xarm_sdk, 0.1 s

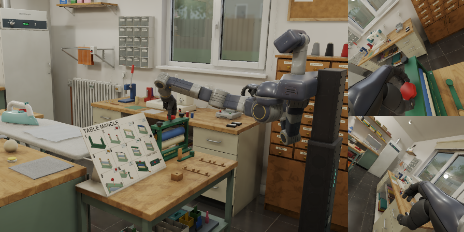R 461 -419 281, 55 -20 -81, 76 -28 58, 40, tips 15 19 124, 24 74 125, 6 74 125, -10 41 66, -22 39 59. L 659 101 222, 0 -1 -100, -33 94 -1, 43, tips 15 -17 124, 24 -74 125, 6 -75 125, -10 -43 56, -22 -42 51. Base. Camera -434 1604 644, 57 -79 -22, -81 -59 3
right.set_servo_cartesian([460.8, -419.0, 281.0, 144.4, 0.1, 69.8])
right.set_gripper_position(352)
right.move_thumb(14.8, 19.3, 124.4)
right.move_index(24.0, 74.4, 125.4)
right.move_middle(6.1, 73.8, 125.1)
right.move_ring(-9.5, 40.7, 66.2)
right.move_little(-21.6, 39.4, 59.2)
left.set_servo_cartesian([659.2, 100.8, 221.6, -179.6, -0.2, -160.8])
left.set_gripper_position(377)
left.move_thumb(15.4, -17.2, 124.3)
left.move_index(23.9, -74.2, 125.3)
left.move_middle(6.4, -75.3, 125.4)
left.move_ring(-10.0, -42.6, 55.8)
left.move_little(-21.9, -41.5, 50.8)
base.move(0.0, 0.0, 0.0)

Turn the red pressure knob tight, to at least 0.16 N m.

right.set_servo_cartesian([460.9, -419.2, 280.7, 144.4, 0.0, 69.8])
right.set_gripper_position(350)
right.move_thumb(15.0, 19.3, 124.4)
right.move_middle(6.0, 74.0, 125.1)
right.move_ring(-9.5, 40.7, 66.3)
right.move_little(-21.5, 39.4, 58.6)
left.set_servo_cartesian([659.8, 100.8, 220.8, -180.2, -0.4, -144.8])
left.set_gripper_position(442)
left.move_thumb(15.4, -13.2, 124.3)
left.move_index(23.9, -79.2, 125.3)
left.move_middle(6.4, -80.3, 125.3)
left.move_ring(-10.0, -41.6, 56.8)
left.move_little(-21.9, -40.5, 51.8)
base.move(0.0, 0.1, 0.0)
